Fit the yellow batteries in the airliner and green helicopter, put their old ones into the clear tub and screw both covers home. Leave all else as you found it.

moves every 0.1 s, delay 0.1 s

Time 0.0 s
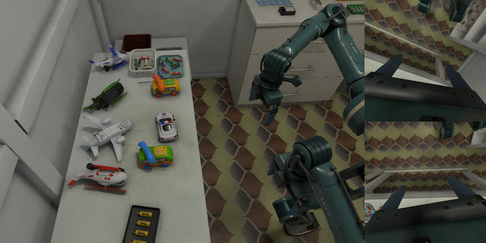C552 R570671396500600499528499404110e624615450 L574672324500600501527501404110e604648262

hold
B501499499
B502497498
B505494496
B507490493
B510486490
B512484489
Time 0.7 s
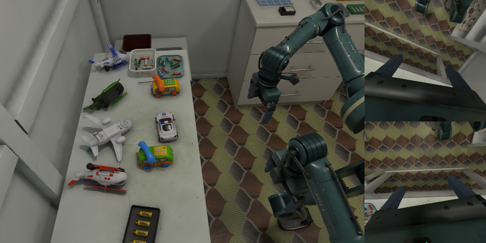C552 R569671399500600499527499404110e623615453 L571672327500600501526501403110e601648265

B514481487
B516478485
B518475482
B519473481
B520471480
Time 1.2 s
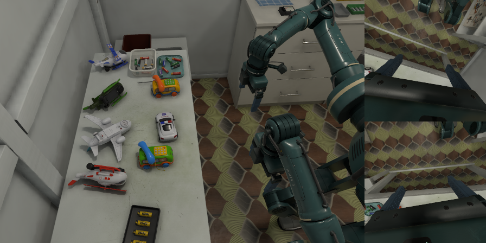C552 R561671416500600499521499402110e618615467 L559672344500600501519501402110e582648282

B522469478
B524467477
B525465476
B526464474
B526463474
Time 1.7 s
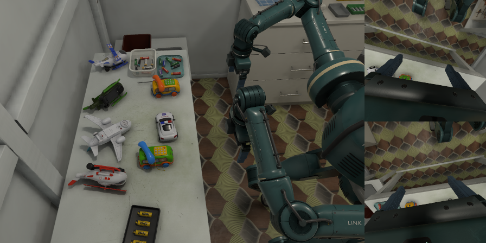C552 R552671438500600499513499401110e613615483 L545672366500600501512501401110e565648300

B527462474
B527461473
B527461472
B527461473
B527462474
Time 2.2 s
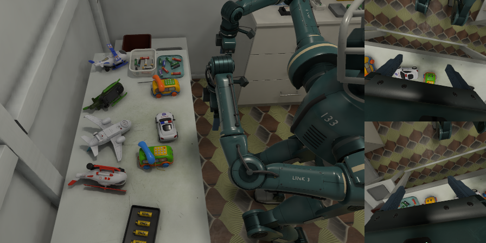C552 R544672468500600499502499400110e610615506 L529672397500600501501501400110e543648329

B527462474
B526463474
B526464475
B524466476
B523467477
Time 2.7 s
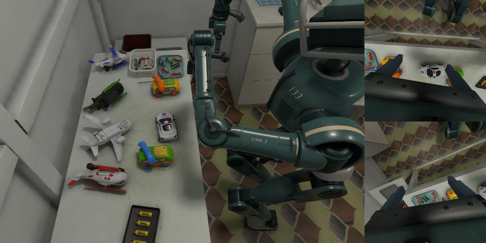C552 R539671500500600499491499400110e608615533 L516672432500600501490501400110e520648365

B522469478
B521471480
B519474481
B517476483
B515479485
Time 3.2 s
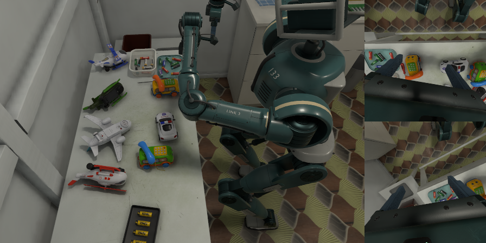C552 R538672523500600499483499401110e609615550 L509672457500600501482501402110e509648390

B513482487
B511485489
B509488492
B507491494
B505494496
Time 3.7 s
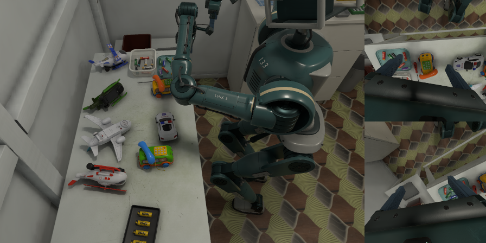C552 R537672536499600499479499402110e610615558 L506672471500600501478501402110e503648402

hold
hold
hold
hold
hold
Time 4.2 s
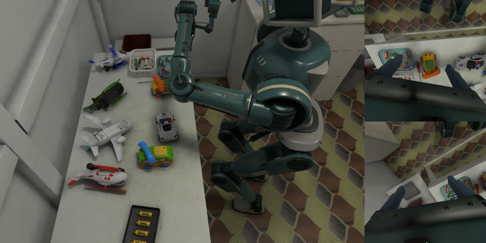C552 R537671537499600499479499402110e610615559 L506672472500600501478501403110e503648403

hold
L499500500
L498501502501500501500
L496502503502501503500
L494504504502501504500
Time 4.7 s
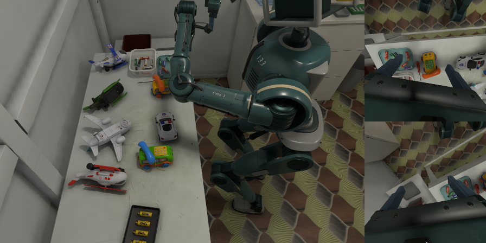C552 R537671537500600499479499402110e610615559 L506673473500600501478501403110e503648403

L492504506502501505500e501504502
L489504508503502507500e501506502
L488505509504503508500e501507502
L486505509504503509500e501507502
L484504510504503511500e501506501
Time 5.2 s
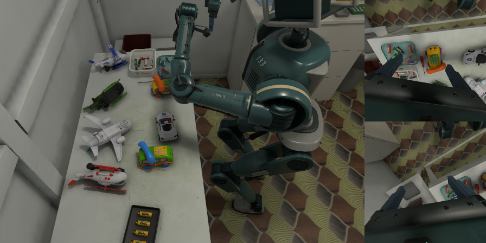C552 R537671537499600499479499402110e610615559 L500675477487599507473504404110e503651404

L482504511504504513500e501508500
L481502512505505514500e501508500
L480501513505505515500e501509500
L479499514505506516500e501508500
L478497514504507518500e502511501
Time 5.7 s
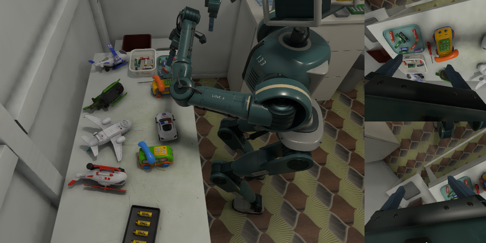C552 R537672537500600499479499402110e610615559 L490676483465592516465504406110e504655404

L478494514504507520500e502511500
L479490514504507521500e503512502
L479487514503507522500e503513501
L481483514502508524500e503512501
L483480513501508526500e503513500
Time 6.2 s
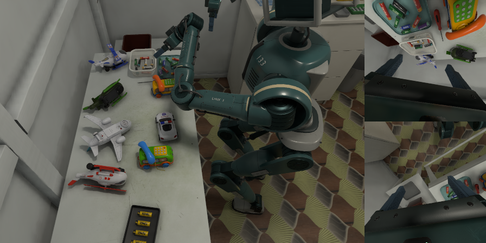C552 R537672537500600499479499402110e610615559 L477671491434569530452492413110e505662405

L485476512501508527500e504514501
L488472511500508529500e504514500
L492467510498508531500e504513499
L496463510495508534500e504513499
L499458512492510538500e503513497
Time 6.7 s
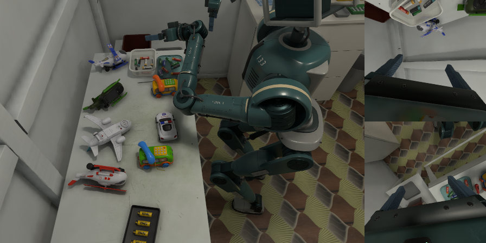C552 R537671537499600499479499402110e610614559 L470655497413526541451462421110e508669405

L502455514486512543500e501512493
L504457514481512546500e499509489
L506465515477511546500e496504486
L506475516475510543500e495501485
L508484518474510541500e494497486
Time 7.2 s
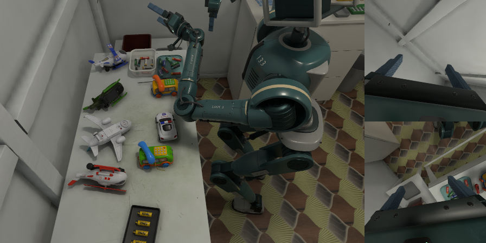C552 R537672537499600499479499402110e610615559 L473634505426474562491413452110e507673400

L512491519475510541500e494495487
L517497520476510541500e493490488
L523503522476511541500e493486492
L528510523476512542500e494485496
L532518524477513543500e495482500
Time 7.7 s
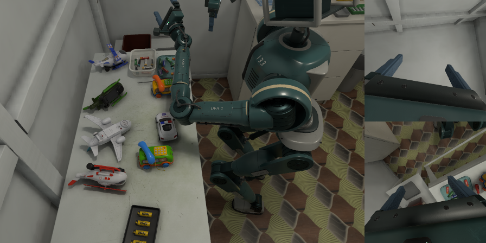C552 R537671537499600499479499402110e610615559 L482632517467466588558419491110e503667395

L536526523477515543500e496480504
L537533520477517543500e497478507
L535539516478518543500e498475510
L530546510478519542500e499473511
L524548502479520540500e501474511
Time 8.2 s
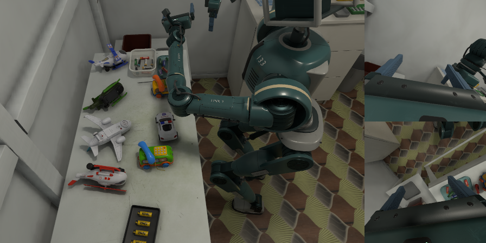C552 R537672537500600499479499402110e610615559 L501650528513501599598486487110e502655399

L516549495479521538500e502472513
L508547488479521535500
L499544482479520533500
L492537476479519531500e505474511
L487533472479519527500e506475511
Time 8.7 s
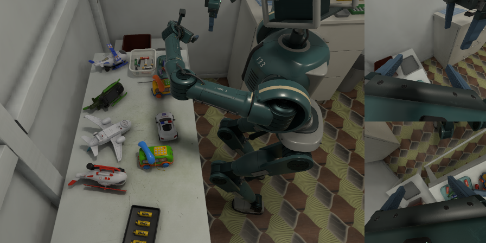C552 R537671537499600499479499402110e610615559 L506676522530555578575536445110e504641405

L483526469479518524500e507477510
L479520467480516522500e507479508
L478513467481515519500e507481508
L478507468482514516500e507484509
L479503469483512514500e507484508
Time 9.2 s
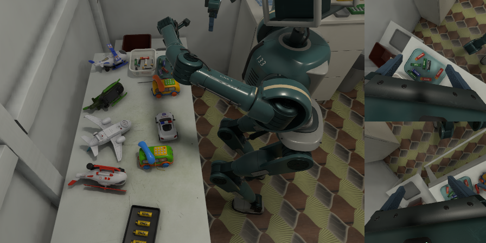C552 R537671537499600499479499402110e610615559 L497687506521587545539535415110e507632409

L480499470483510512500
L481496473485509510500
L484495476487508508500
L486494479489506506500
L488493482490504505500
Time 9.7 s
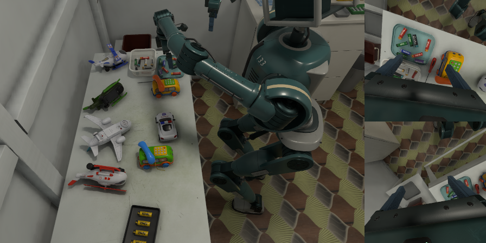C552 R537671537500600499479499402110e610615559 L485686489506599512514511402110e510624412

L491493486492503504500
L494495490494503503500
L496497493496502502500
L498498496
hold
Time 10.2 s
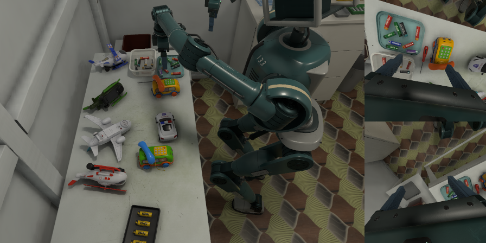C552 R537671537500600499479499402110e610615559 L482683482501600500509500400110e511623413

hold
hold
L500501500500500500480
L499502500500500500461
L499503500
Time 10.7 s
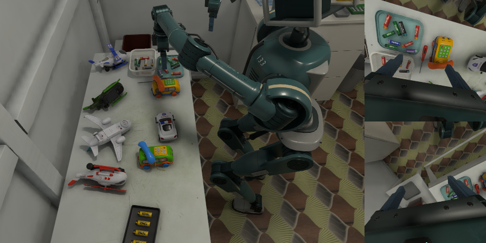C552 R537671537499600499479499402110e610615559 L481683482500600500509500400104e511622413

L499504500500500500460
L499504500500500501465
L499504499500500501460
L499504499500500500464
L498505499500499500463
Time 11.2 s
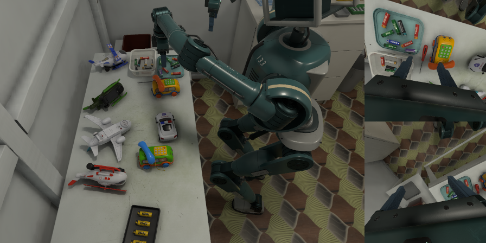C552 R537671537499600499479499402110e610615559 L481685482499600500509500400055e511623413

L498506500
L499508500
L500513500e500502501
L500518499
L499522500
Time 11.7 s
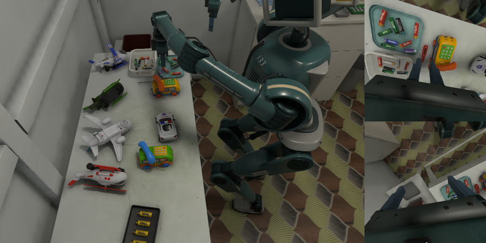C552 R537671537499600499479499402110e610615559 L480690482499600500510500400022e510625413

L499524500
L500519500
L500512500
L500506500
hold
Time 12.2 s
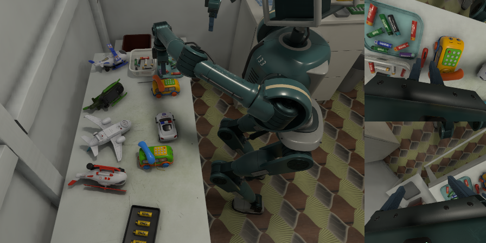C552 R537671537499600499479499402110e610615559 L480700482499600500510500400022e509630414

hold
L500505499
L499512499500501499500
L499519500
L500521500
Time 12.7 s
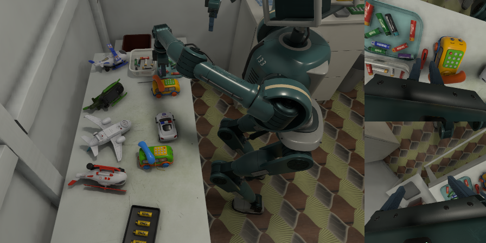C552 R537671537499600499479499402110e610615559 L480704481500600500509500400022e509633414

L500517500
L500511500
L500506500
hold
hold
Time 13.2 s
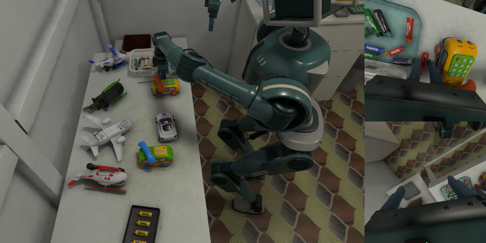C552 R537671537499600499479499402110e610615559 L480711481500600500509500400022e509636415

hold
L500500500
L500502500
L500504500
L500506500
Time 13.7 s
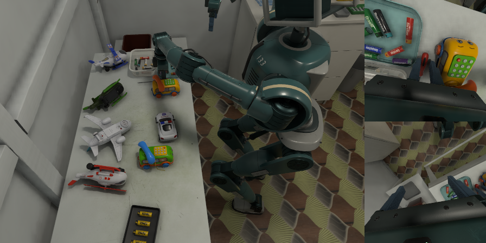C552 R537671537499600499479499402110e610615559 L480711481500600500509500400022e509637415

L500505500
L500505499
L500505499
L500505499
L500505500
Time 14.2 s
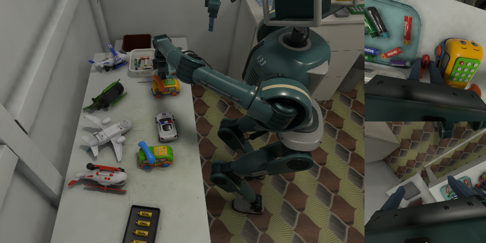C552 R537671537500600499479499402110e610615559 L480714481500600500509500400022e509638415

L500506500
L500506500
L500500500
hold
hold
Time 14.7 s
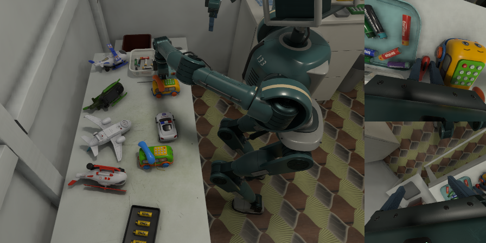C552 R537672537499600499479499402110e610615559 L480716481500600500509500400022e509639415

hold
hold
hold
hold
hold
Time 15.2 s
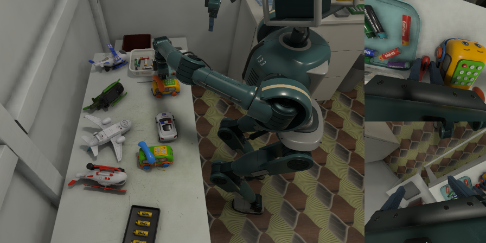C552 R537671537499600499479499402110e610615559 L480716481500600500509500400022e509639415

hold
L500499500
L500499500500500500497
hold
hold
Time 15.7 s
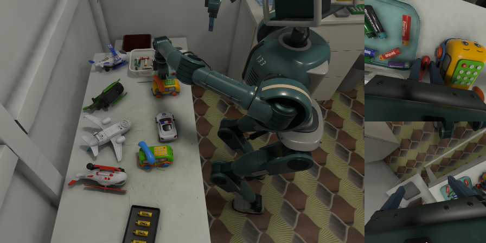C552 R537671537499600499479499402110e610615559 L480715481500600500509500400022e509639415

L500500500500500500497
hold
hold
hold
hold
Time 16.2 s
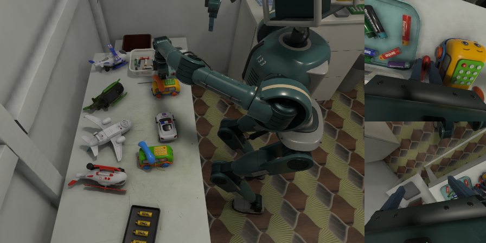C552 R537671537500600499479499402110e610615559 L480715481500600500509500400018e509639415

L500494500
L500486500
L500475500
L500465500
L500456500
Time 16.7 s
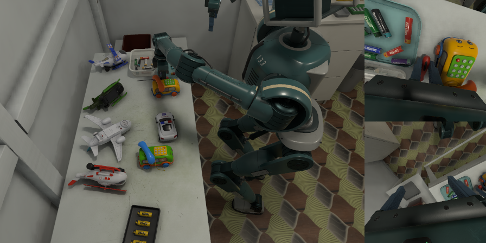C552 R537672537500600499479499402110e610615559 L480709481500600500509500400018e509635414

L500451497
L501451489500499500500
L503455478500496500500
L504469462501491500500e494467458
L505483449501487500500e494469445
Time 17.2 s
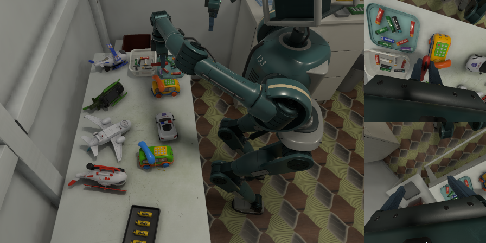C552 R537672537500600499479499402110e610615559 L481682474499600501513501401018e508617401

L506493441501482499500e496475438
L507499438502479499500
L507501437502478500500
L506501437501478500500
L506501438501478499500e515491441
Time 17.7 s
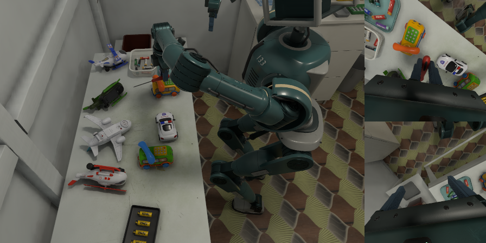C552 R537672537499600499479499402110e610615559 L484679444498600503544504410018e508607372

L506501437502478499500e520494441
L507501437502478499500
L507501436502478499500e523515438
L506501437502478499500e524529437
L506502437502478498500e528536440
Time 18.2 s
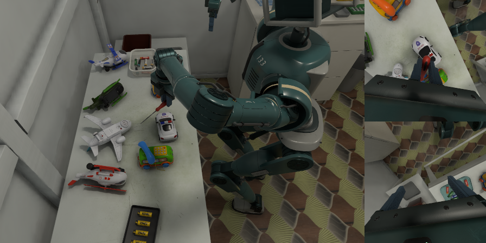C552 R537672537499600499479499402110e610615559 L488679410497600507577507436018e520608338

L506501437502478498500e533540445
L506501436501478499500
L506502436501478498500
L506501436502478498500
L506501436502478498500
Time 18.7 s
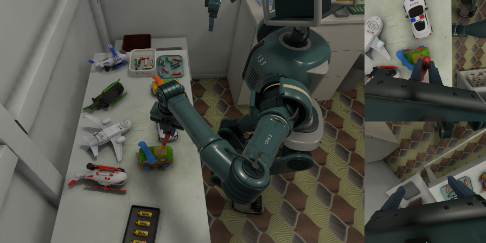C552 R537671537499600499479499402110e610615559 L492679375495599510596507473018e540629309

L506501436502478498500
L506501436502478498500
L506501436502479498500
L506502436502479497500
L506502437503478497500e525516498
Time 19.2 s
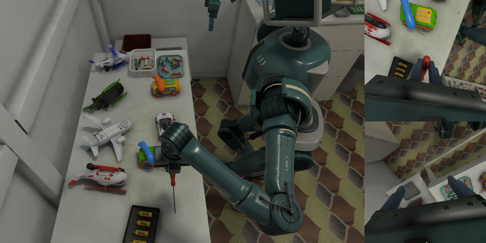C552 R537671537499600499479499402110e610615559 L496679340493599514599505514018e562653300

L506501442506480499500e525508498
L505501449511484502500e527502498
L503501462519490507500e527506500
L502500476527495512500e524516503
L500500485532497516500e519522505
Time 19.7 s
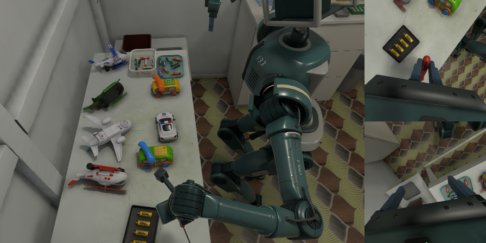C552 R537671537499600499479499402110e610615559 L499679312484594531589500545018e577659300

L499500490535499518500e515525507
L499501496536500519500e510526508
L498502501535500519500e505529510
L497503503535499518500
L498503504534499517500e495535515
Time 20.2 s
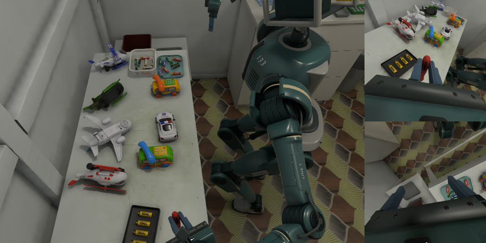C552 R537671537499600499479499402110e610615559 L499679308456538582588500547018e583676306

L500504502529500515500e493530514
L501505498521500512500e495515507
L503505494512500506500e497504502
L505506491505500502500
L505506490500500500500
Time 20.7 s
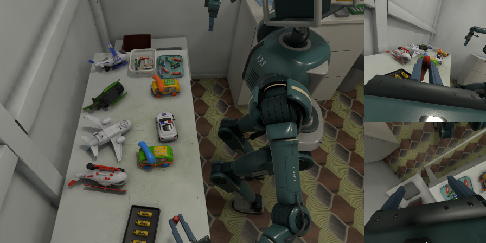C552 R537671537500600499479499402110e610615559 L499682307453492588588500547018e581684309

L505507490497500499500
L505508491493500496500
L505508491488500493500
L505506491481500490500
L505506491477500488500
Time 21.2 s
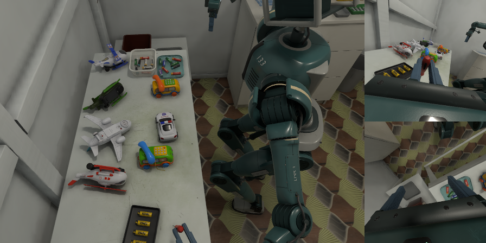C552 R537672537499600499479499402110e610615559 L502685302453502588588500547018e581680307

L505506491476501487500
L505507491476501487500
L504507491476500487500e505483495
L504507491476500487497
L503505493476500488500
